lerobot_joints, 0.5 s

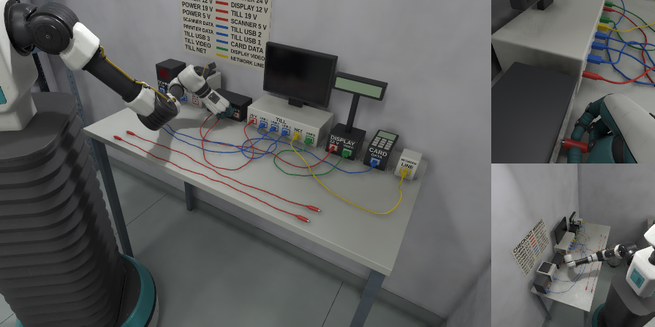R joints 4 39 79 0 -86 140, 367 -629 22, 41 -24 -88, -69 -72 -12, 0, tips 15 39 105, 19 60 108, 7 45 63, -10 43 56, -22 42 51. Torso joints 433. Base. Camera -897 -516 695, 80 -13 -59, -14 -99 3
{"j1.pos": 4.1, "j2.pos": 39.1, "j3.pos": 78.5, "j4.pos": -0.1, "j5.pos": -86.5, "j6.pos": 140.4, "grip.pos": 0, "thumb_x.pos": 15.3, "thumb_y.pos": 38.5, "thumb_z.pos": 105.2, "index_x.pos": 18.9, "index_y.pos": 59.5, "index_z.pos": 107.9, "middle_x.pos": 6.6, "middle_y.pos": 45.1, "middle_z.pos": 62.5, "ring_x.pos": -10.1, "ring_y.pos": 43.2, "ring_z.pos": 55.9, "little_x.pos": -22.0, "little_y.pos": 41.9, "little_z.pos": 51.0, "t1.pos": 432.6, "forward.pos": 0.0, "left.pos": 0.0, "turn_left.pos": 0.0}

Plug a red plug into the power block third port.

{"j1.pos": 5.5, "j2.pos": 38.6, "j3.pos": 76.4, "j4.pos": -0.8, "j5.pos": -85.3, "j6.pos": 139.6, "grip.pos": 0, "thumb_x.pos": 20.2, "thumb_y.pos": 54.3, "thumb_z.pos": 95.7, "index_x.pos": 21.6, "index_y.pos": 42.8, "index_z.pos": 97.2, "middle_x.pos": 6.6, "middle_y.pos": 45.1, "middle_z.pos": 62.4, "ring_x.pos": -10.0, "ring_y.pos": 42.8, "ring_z.pos": 55.8, "little_x.pos": -21.6, "little_y.pos": 41.8, "little_z.pos": 51.2, "t1.pos": 432.5, "forward.pos": 0.2, "left.pos": 0.0, "turn_left.pos": 0.0}
